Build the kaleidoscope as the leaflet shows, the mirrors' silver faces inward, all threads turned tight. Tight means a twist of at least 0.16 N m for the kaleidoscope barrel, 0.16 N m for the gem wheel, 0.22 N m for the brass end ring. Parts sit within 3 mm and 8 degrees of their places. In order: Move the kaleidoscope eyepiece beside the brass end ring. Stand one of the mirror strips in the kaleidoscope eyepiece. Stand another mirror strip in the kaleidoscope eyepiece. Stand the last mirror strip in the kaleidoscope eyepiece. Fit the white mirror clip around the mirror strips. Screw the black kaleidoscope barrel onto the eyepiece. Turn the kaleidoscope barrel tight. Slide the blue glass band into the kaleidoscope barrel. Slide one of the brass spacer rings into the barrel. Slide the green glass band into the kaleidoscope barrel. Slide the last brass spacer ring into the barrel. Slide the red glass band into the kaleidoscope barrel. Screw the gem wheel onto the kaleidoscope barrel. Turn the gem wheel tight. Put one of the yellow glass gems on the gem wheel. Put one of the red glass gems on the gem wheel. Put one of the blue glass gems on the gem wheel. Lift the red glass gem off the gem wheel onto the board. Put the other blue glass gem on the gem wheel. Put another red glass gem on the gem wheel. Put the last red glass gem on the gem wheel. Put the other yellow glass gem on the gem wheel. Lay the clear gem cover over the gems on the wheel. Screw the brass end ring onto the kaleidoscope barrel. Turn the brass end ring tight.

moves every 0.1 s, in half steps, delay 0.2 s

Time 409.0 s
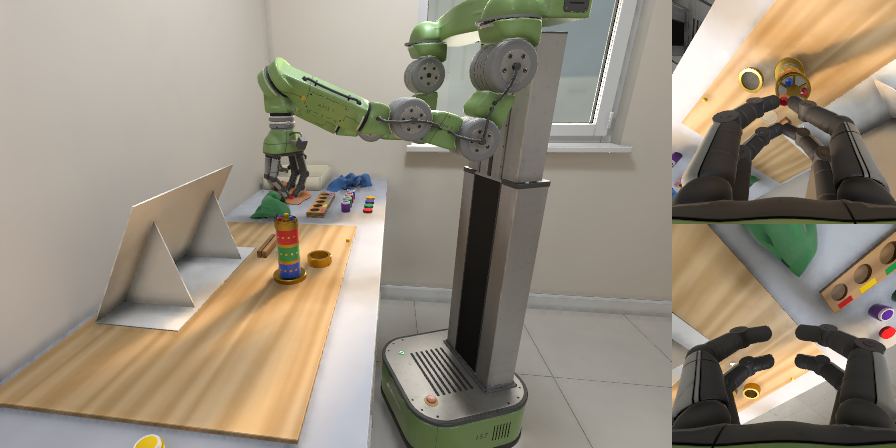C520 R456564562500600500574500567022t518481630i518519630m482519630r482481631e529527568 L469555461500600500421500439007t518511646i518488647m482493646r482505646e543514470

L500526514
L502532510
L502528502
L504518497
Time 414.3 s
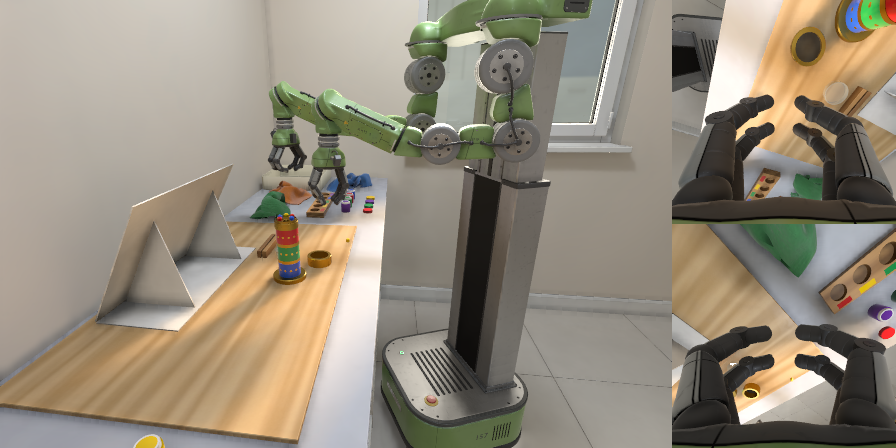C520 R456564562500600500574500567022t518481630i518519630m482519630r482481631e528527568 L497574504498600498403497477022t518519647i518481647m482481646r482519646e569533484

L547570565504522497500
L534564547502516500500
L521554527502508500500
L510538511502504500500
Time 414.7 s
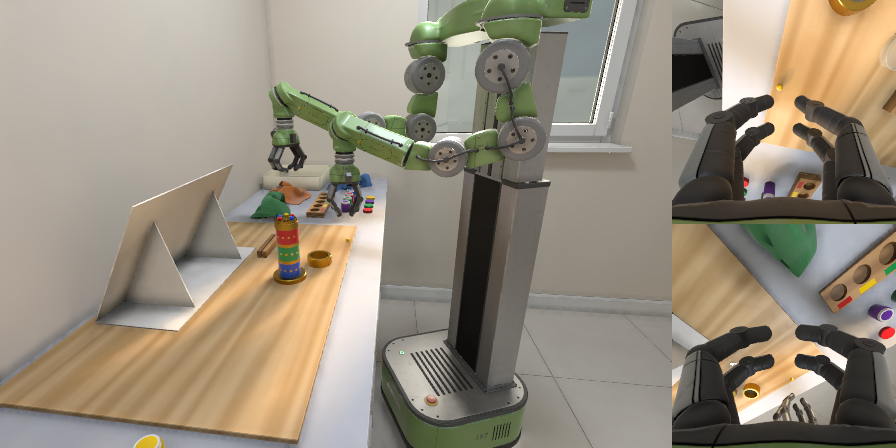C520 R456564562500600500574500567022t518481630i518519630m482519630r482481631e528527568 L507589518499600499400499493022t518519647i518481647m482481646r482519646e575542486

L504522501
L502508500
hold
hold
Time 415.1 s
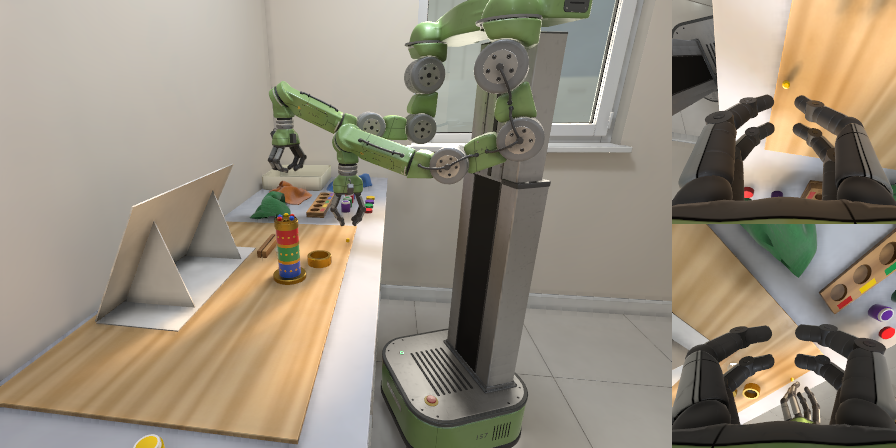C520 R456564562500600500574500567022t518481630i518519630m482519630r482481631e528527568 L508595520500600500400500495022t518519647i518481647m482481646r482519646e576545486

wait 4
L501512496
L501526494
L499534492500498500500
L499536492
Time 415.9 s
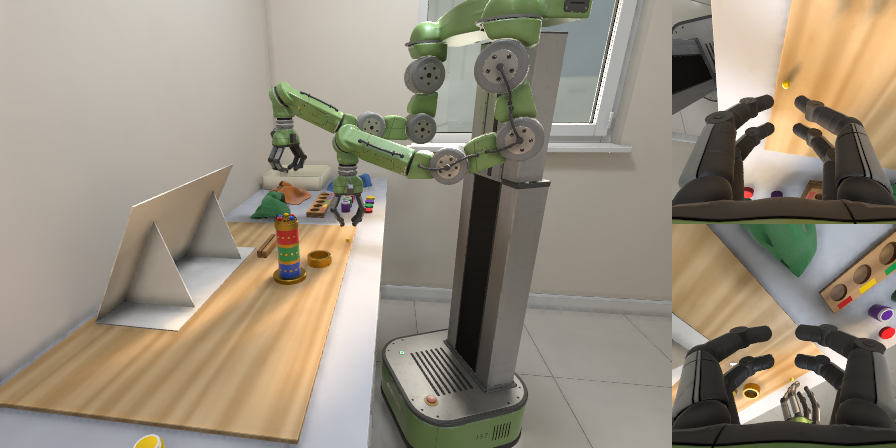C520 R456564562500600500574500567022t518481630i518519630m482519630r482481631e528527568 L508597520500600500400500495022t518519647i518481647m482481646r482519646e576546486

L501534494
L501526496t500496500i500504500m500502500r500497500
L502520498500500500500t500494500i500506500m500505500r500495500
L502516500t500494500i500506500
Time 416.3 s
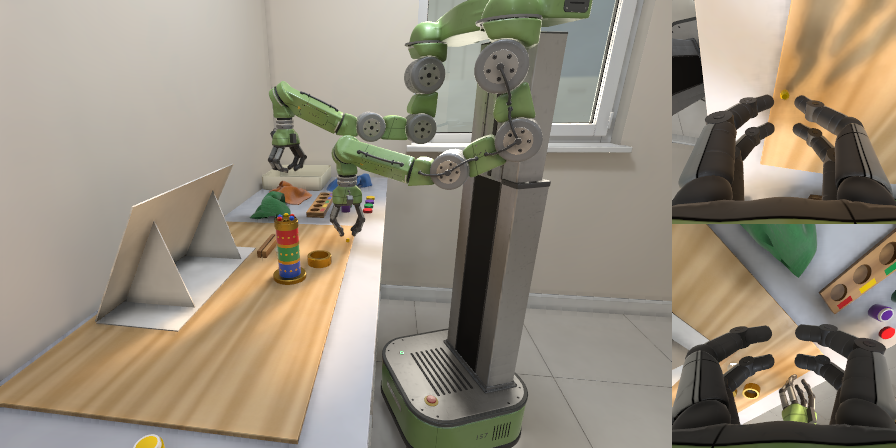C520 R456564562500600500574500567022t518481630i518519630m482519630r482481631e528527568 L507605518500600500400500494022t518519647i518481647m482481646r482519646e577549486

L502510500t500494500i500506500m500505500r500495500
Lt500494500i500506500m500505500r500495500
Lt500500499i500501499m500505500r500495500
Li500501499m500505500r500495500
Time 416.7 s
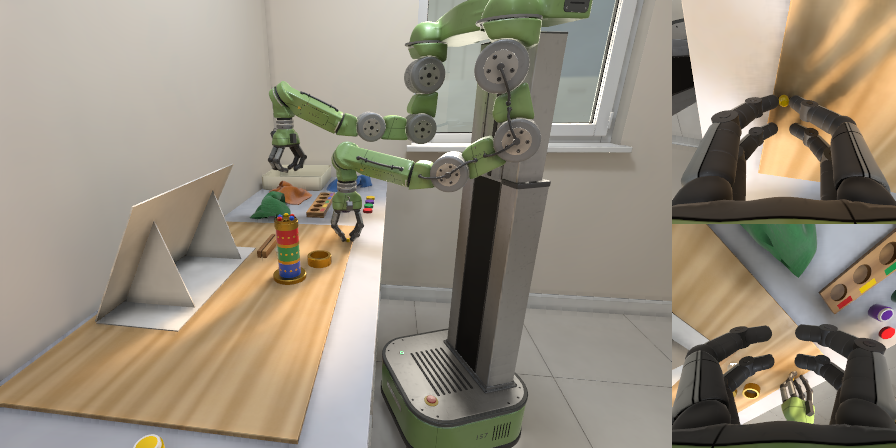C520 R456564562500600500574500567022t518481630i518519630m482519630r482481631e528527568 L507608518500600500400500494009t519512647i518487647m482486646r482513647e577550486

Lt500500499m500505500r500495500
Lm500505500r500495500
Li500503499m500502499r500498499
L502498500t500495498i500508497m500505497r500494497
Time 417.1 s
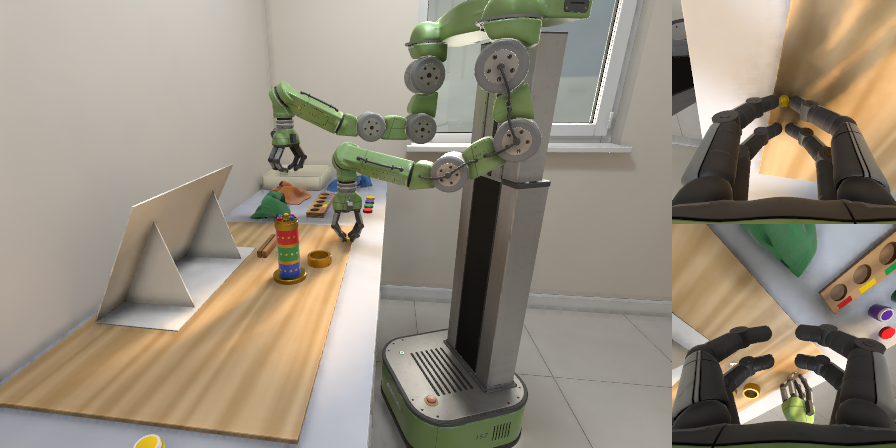C520 R456564562500600500574500567022t518481630i518519630m482519630r482481631e528527568 L507608518500600500400500494010t518513647i518487647m482492647r482508647e577550486

L502490500t500494497i500510496m500507496r500493496
L502480500t500493498m500507497r500493497
L502478498t500494498
L502480500
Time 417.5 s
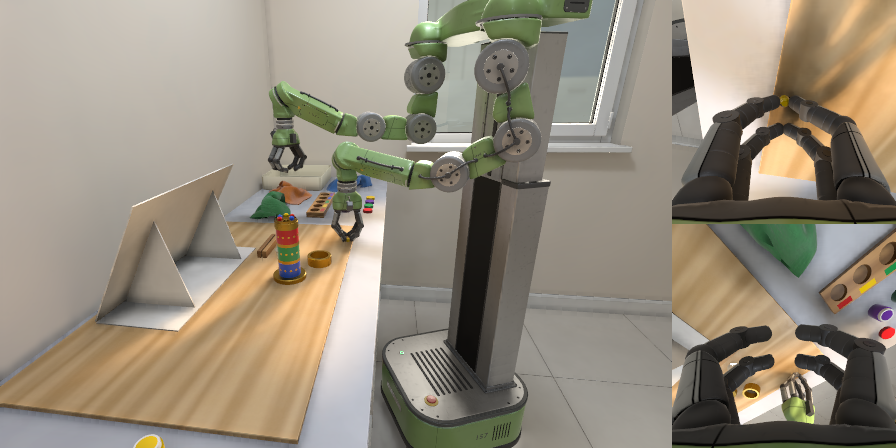C520 R456564562500600500574500567022t518481630i518519630m482519630r482481631e528527568 L507606518500600500400500494007t519512646i518488646m482494646r482506646e577549486

L502488500
hold
hold
hold
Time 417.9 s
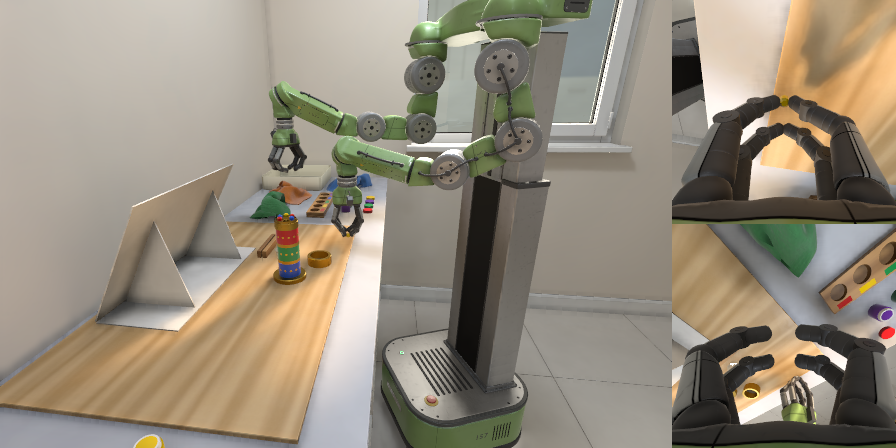C520 R456564562500600500574500567022t518481630i518519630m482519630r482481631e528527568 L507603518500600500400500494007t519512647i518488646m482494646r482506646e576548486

hold
L499482492500496500500
L493464483500488500500
L480448465500476500500
L469436446500464500500
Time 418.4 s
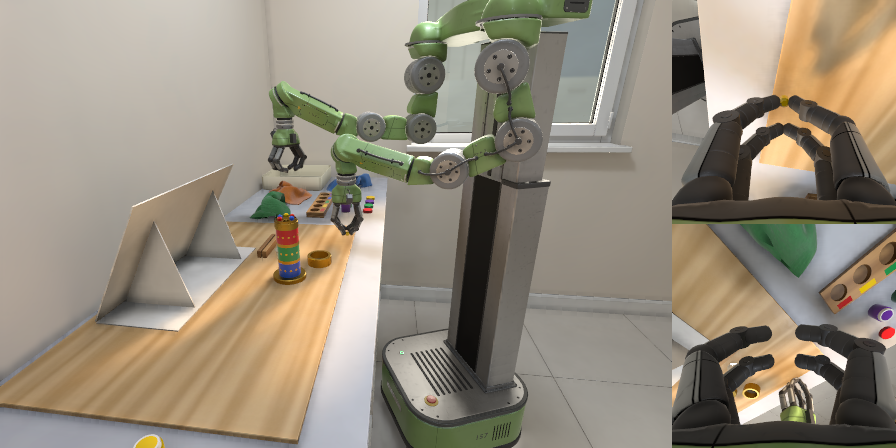C520 R456564562500600500574500567022t518481630i518519630m482519630r482481631e528527568 L506599517500600500400500490007t519512647i518488646m482494646r482506646e576547485

L458426430500450500500
L450420417500440500500
L444420410500434500500
L442426406498430500500
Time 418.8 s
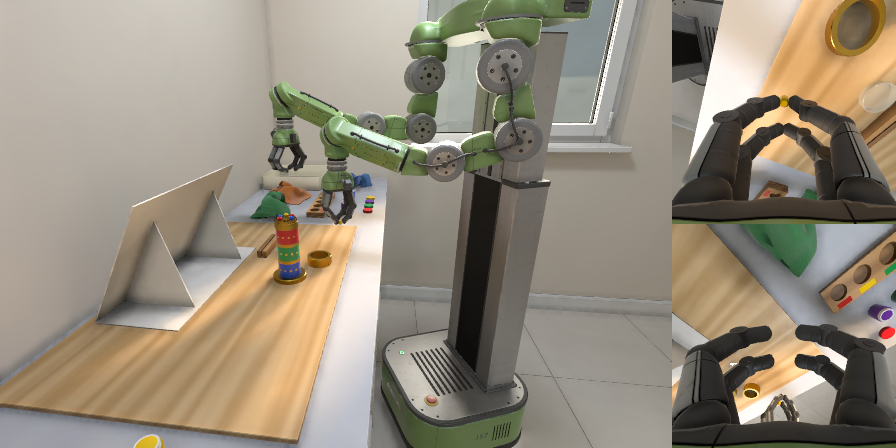C520 R456564562500600500574500567022t518481630i518519630m482519630r482481631e528527568 L497584502500600501410500456007t519512647i518488646m482494646r482506646e569540483

L441430402498428500500
L441434402498428500500
L441438400498428500500
L438444399498430500500
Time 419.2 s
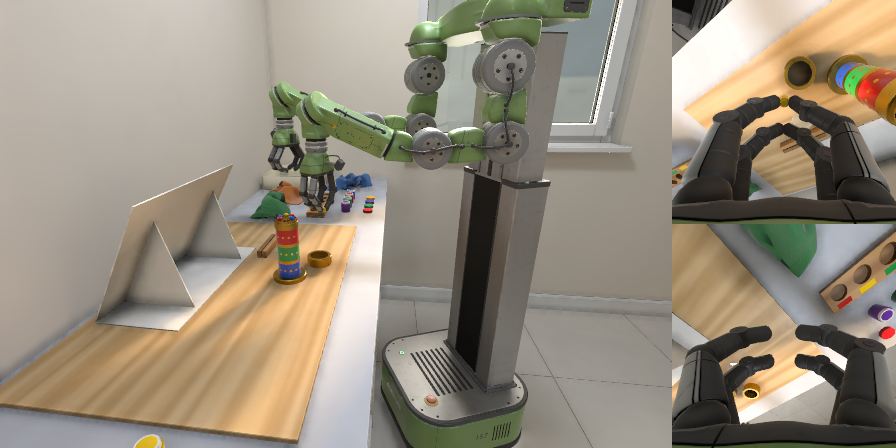C520 R456564562500600500574500567022t518481630i518519630m482519630r482481631e528527568 L483569482500600500446500416007t519512647i518488646m482494646r482506646e557531478

L439454401498434500500
L444464406498438502500
L454482420498450502500
L466502441500464502500
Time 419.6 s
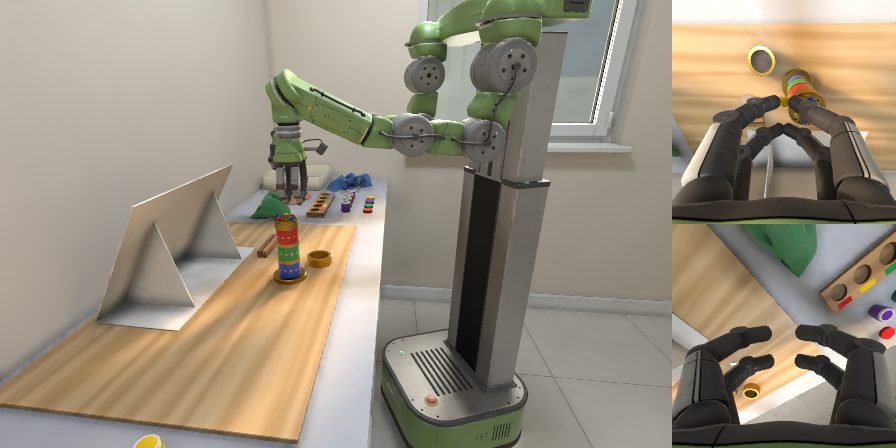C520 R456564562500600500574500567022t518481630i518519630m482519630r482481631e529527568 L469559460501600500494500400007t519512647i518488646m482494646r482506646e542522469

L482516466500480502500
L496522490498494502500
L502516500
hold
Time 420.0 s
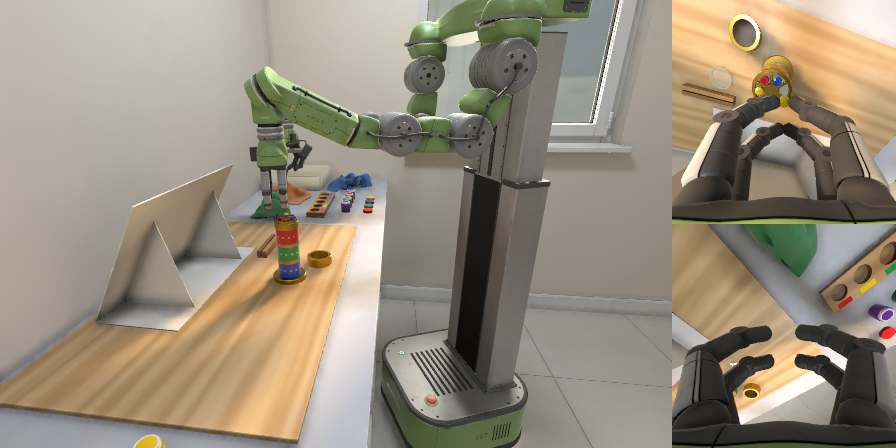C520 R456564562500600500574500567022t518481630i518519630m482519630r482481631e529527568 L464561451500600500512500401007t519512647i518488646m482494646r482506646e536523464

hold
hold
hold
hold
hold
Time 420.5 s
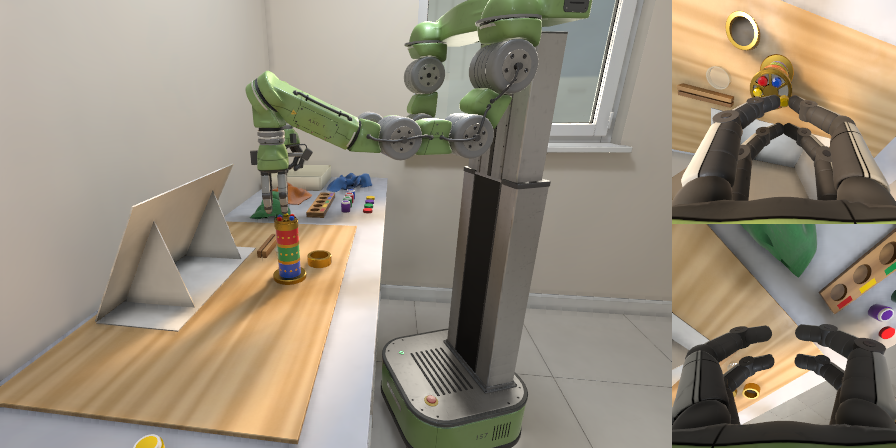C520 R456564562500600500574500567022t518481630i518519630m482519630r482481631e529527568 L464562452500600500512500401007t519512647i518488646m482494646r482506646e536524465

Lt500494497i500508497
hold
hold
hold
L504508499506500501500
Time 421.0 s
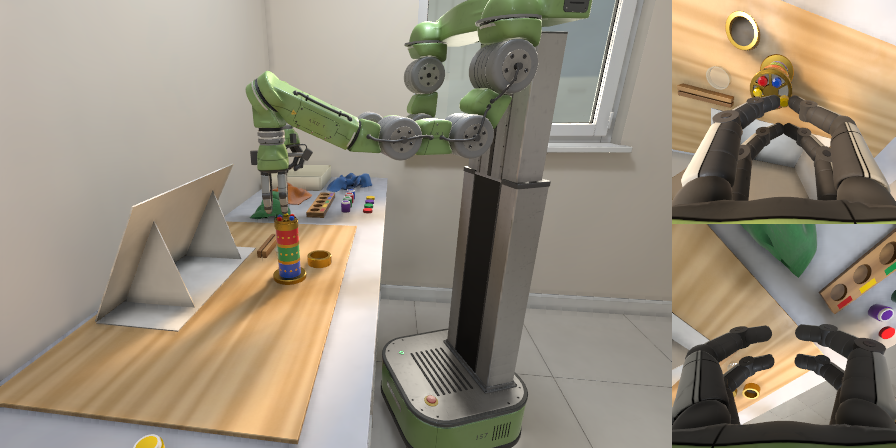C520 R456564562500600500574500567022t518481630i518519630m482519630r482481631e529527568 L464562452500600500512500401007t519511646i518488646m482494646r482506646e536524465

L506516499511498502500
L506518499511498502500
Re496502499 L504516499506500501500e503502493
L504512499
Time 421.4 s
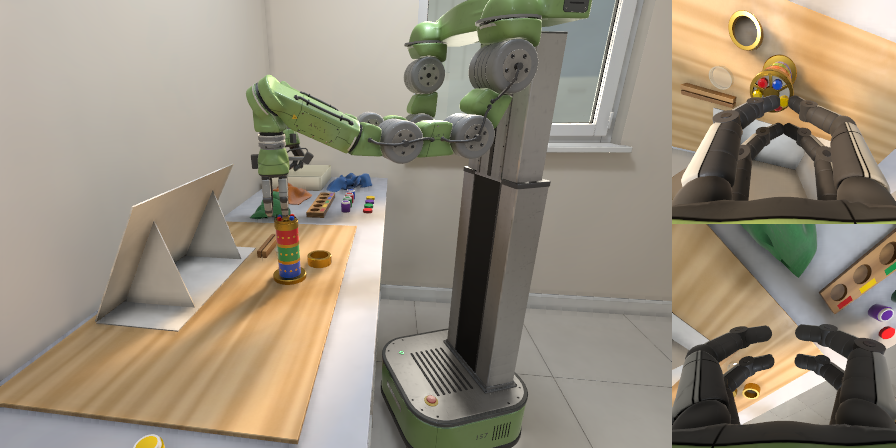C520 R456564562500600500574500567022t518481630i518519630m482519630r482481631e529527568 L464565452499600505513506401007t519511646i518488646m482494646r482506646e537527463

L504510501
L502506502
hold
hold
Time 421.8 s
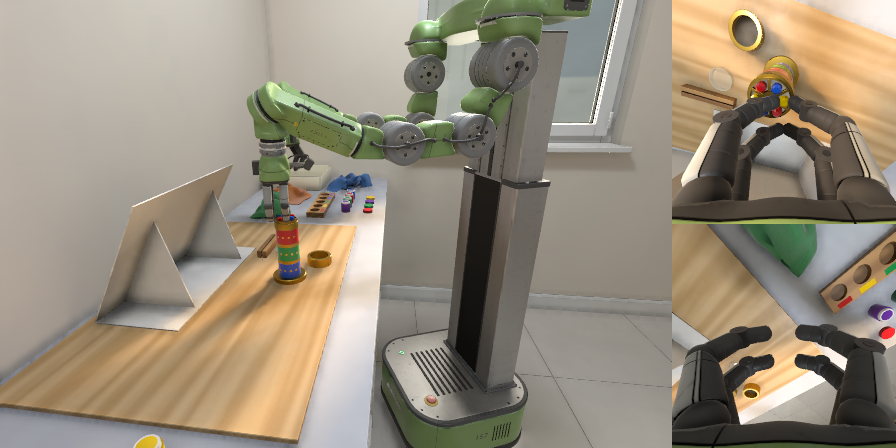C520 R456564562500600500574500567022t518481630i518519630m482519630r482481631e529527568 L464568452499600506512506401007t519511646i518488646m482494646r482506646e538527463

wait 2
Lt500497499i500504499m500503499r500497499
Lt500500501i500501500m500501500r500499500
Lt500501500i500499500m500499500r500501500
Lt500501500i500498500m500498500r500502500
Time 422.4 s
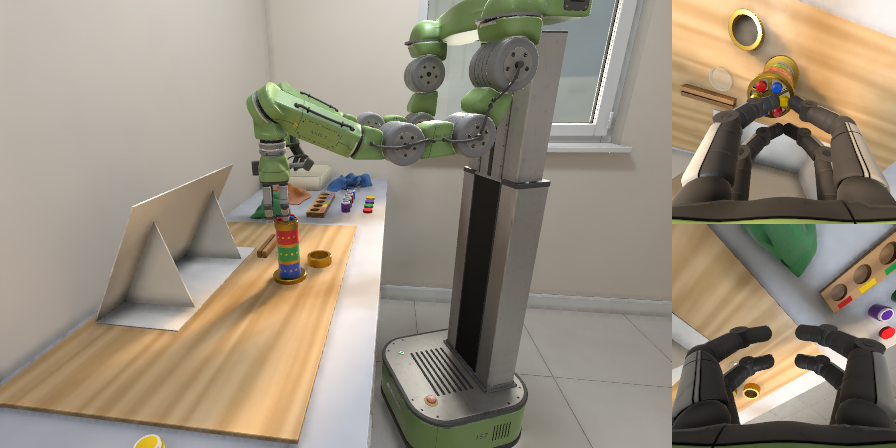C520 R456564562500600500574500567022t518481630i518519630m482519630r482481631e529527568 L464568452499600506512506401008t519512647i518488647m482493646r482506646e538527463

Lt500502499i500497500m500498500r500502500
Lt500503500i500497500m500497500r500503500
Lt500503500i500496500m500497500r500503500
Lt500501500
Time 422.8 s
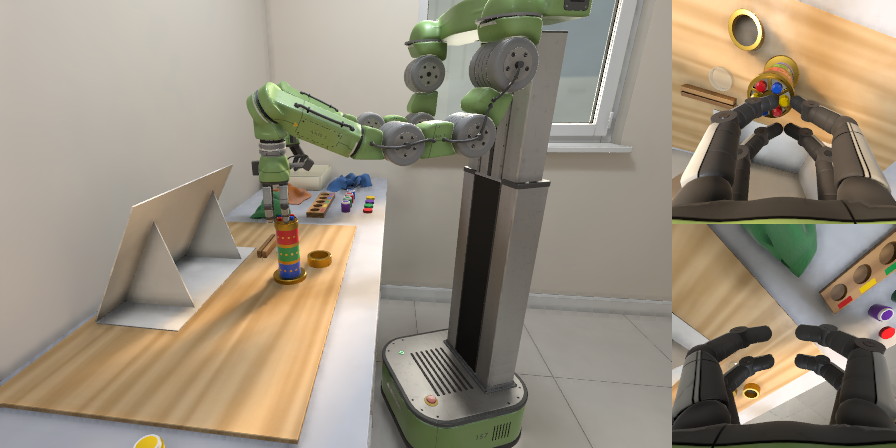C520 R456564562500600500574500567022t518481630i518519630m482519630r482481631e528527568 L464568452499600506512506401013t519515646i518485647m482491646r482509646e538527463

Li500499500m500495500r500505500
Li500501500m500495500r500505500
Li500501500r500505500
hold
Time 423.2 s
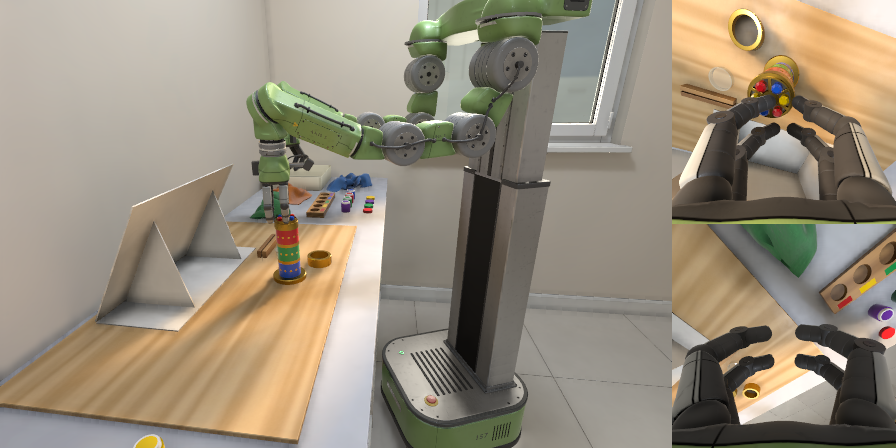C520 R456564562500600500574500567022t518481630i518519630m482519630r482481631e529527568 L464568452499600506513506401017t519516646i518483647m482486646r482513646e538527463

Lm500499500
hold
L504490499
L504476499
L497468505t500506500i500494500m500494500r500506500
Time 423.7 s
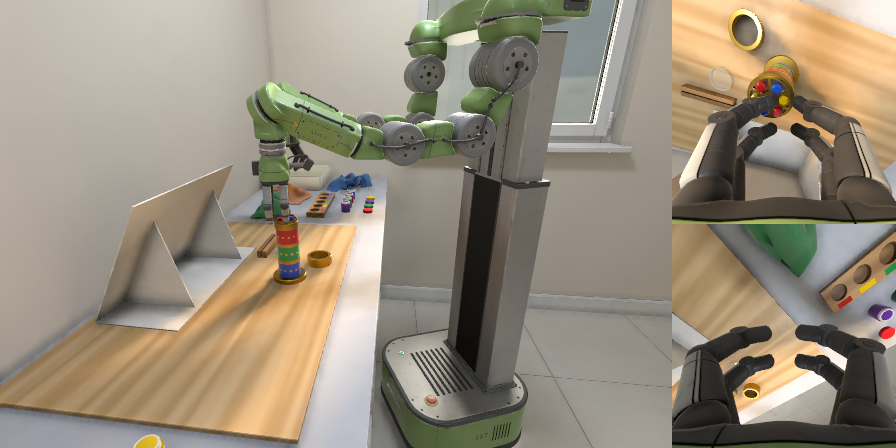C520 R456564562500600500574500567022t518481630i518519630m482519630r482481631e529527568 L464567452499600506512506401016t519516646i518484647m482484646r482516646e538527463

L484470513500504500500t500512500i500489500m500488500r500511500
L471476535500508500500t500516500i500484500m500484500r500516500
L464484561498512500500t500517500i500482500m500482500r500518500
L466500585496516501500t500512500m500487500
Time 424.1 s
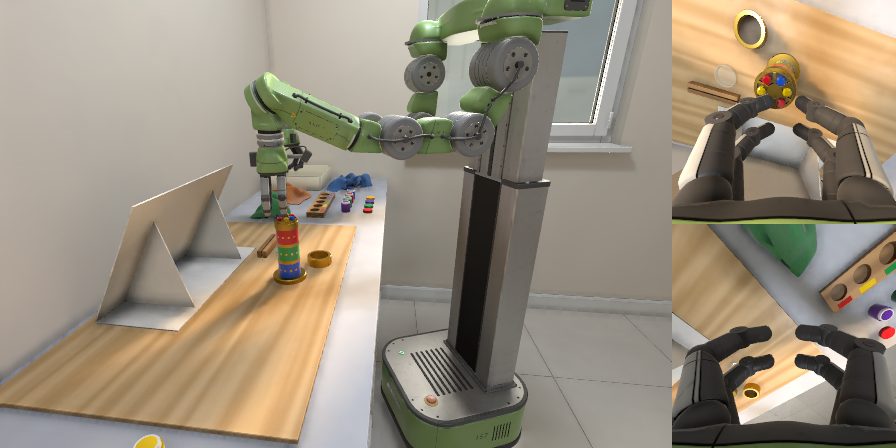C520 R456564562500600500574500567022t518481630i518519630m482519630r482481631e529527568 L462562454499600506511506401032t519525647i518476647m482477646r482524646e534522464

Re496502499 L473522604496520501500e482498552
L486544608496522503500
L501562601496522503500
L514580585496520501500
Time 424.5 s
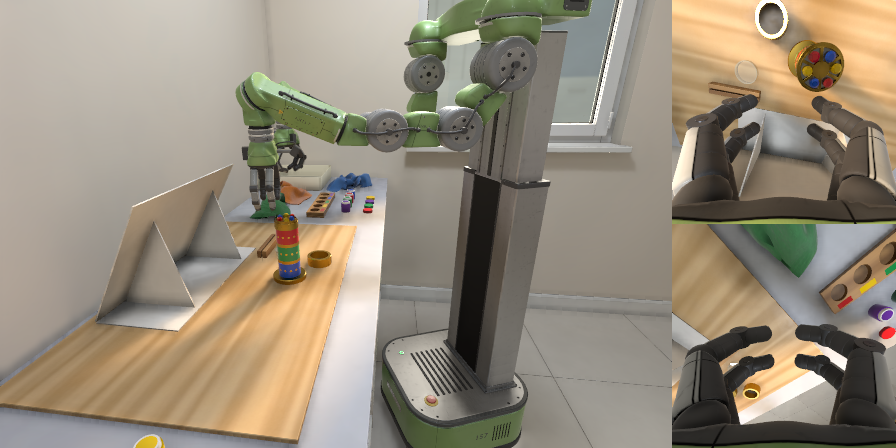C520 R456564562500600500574500567022t518481630i518519630m482519630r482481631e528527568 L454564473500600504498504400061t519539647i518462647m482462646r482539646e530521475

L521592567496516501500
L522592547498514502500
L523580531500510502500
L519560515500504500500
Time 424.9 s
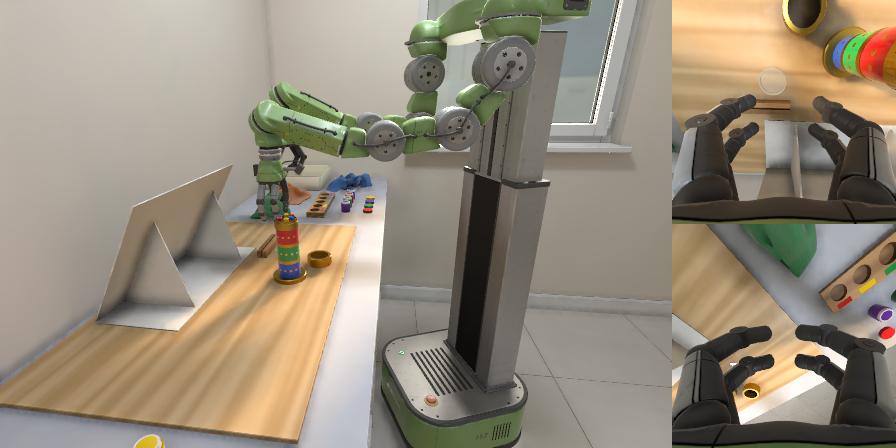C520 R456564563500600500574500567022t518481630i518519630m482519630r482481631e528527568 L457582491500600500484500401062t519539647i518461647m482461646r482539646e534532483

L511542506500502500500
L506524499
hold
hold
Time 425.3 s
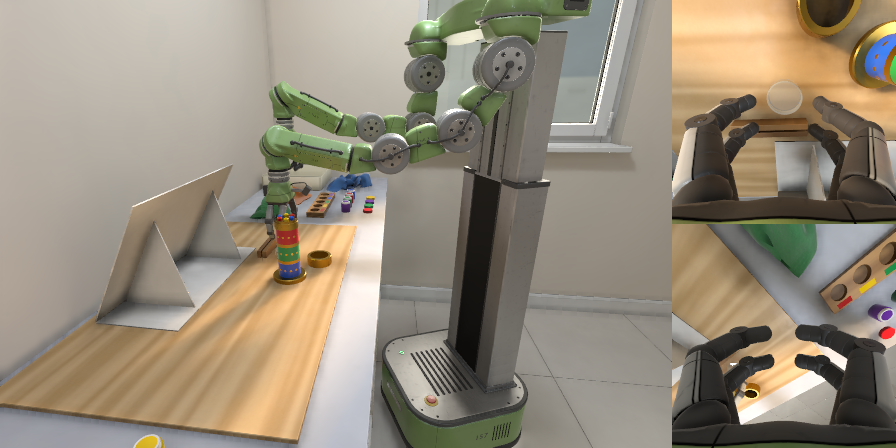C520 R456564562500600500574500567022t518481630i518519630m482519630r482481631e528527568 L460595494500600500480500402062t519539647i518461647m482461646r482539646e536537484

hold
hold
L502498500
hold
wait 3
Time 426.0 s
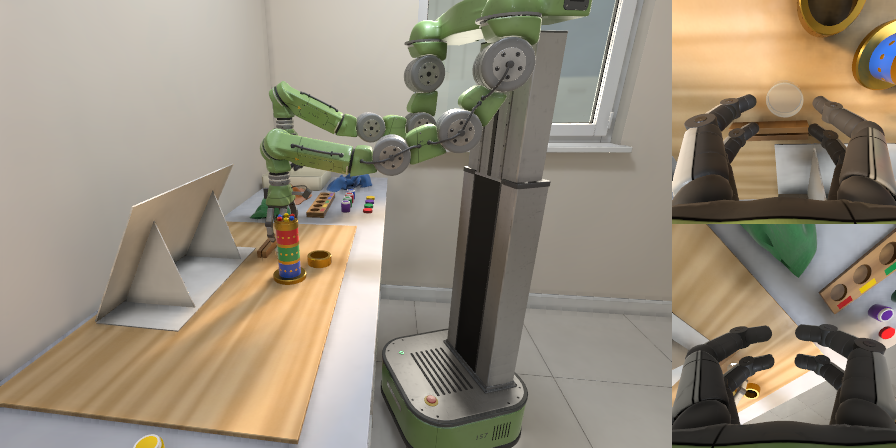C520 R456564562500600500574500567022t518481630i518519630m482519630r482481631e528527568 L460595494500600500480500402062t519539647i518461647m482461646r482539646e536537484

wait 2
L504512497e496516501
L504526497e500518500
L504532497
L502532498
L504532497
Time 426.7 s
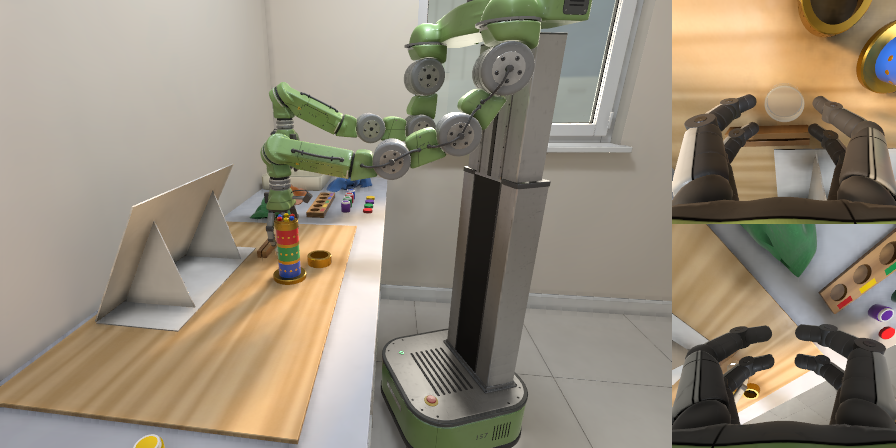C520 R456564562500600500574500567022t518481630i518519630m482519630r482481631e528527568 L460600494500600500480500402062t519539647i518461647m482461646r482539646e536540484

L502524498t500497500i500503500m500503500r500497500
L502520500500500502500t500495500i500505500m500505500r500495500
L504518499t500495500i500505500
L504510499t500495500i500505500m500505500r500495500
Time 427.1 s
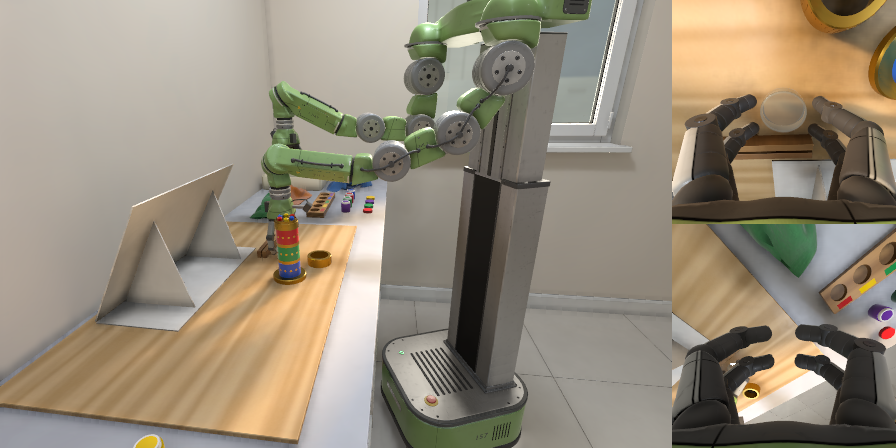C520 R456564562500600500574500567022t518481630i518519630m482519630r482481631e528527568 L460606493500600500480500402058t519537647i518463647m482463646r482537646e536542484

Lt500495500i500505500m500505500r500495500
Lt500495500i500505500m500505500r500495500
Lt500495500i500505500m500505500r500495500
Lt500495500i500505500m500505500r500495500
